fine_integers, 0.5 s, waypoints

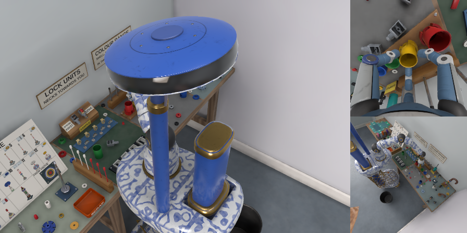R 514 -366 81, 1 0 -100, 92 40 1, 45, tips 0 -30 146, 27 15 147, -27 15 146. Base. Camera -475 653 1376, 40 -56 -72, -81 -58 0
51412,-36580,8066,17195,26230,76,4531,0,-3040,14620,2664,1548,14656,-2672,1523,14642,0,0,0

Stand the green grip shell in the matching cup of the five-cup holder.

50042,-29304,11501,22634,21778,-10,4725,0,-3074,14614,2767,1550,14656,-2777,1622,14642,5,3,1
